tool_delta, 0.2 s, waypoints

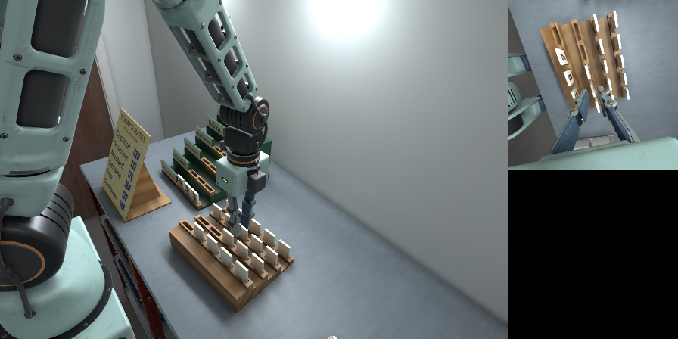R -7 511 496, 0 100 1, 71 0 70, 22. Base. Camera 1511, 3 58 81, 100 -5 0

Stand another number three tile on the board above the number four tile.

R490498514500499500500 B500500500
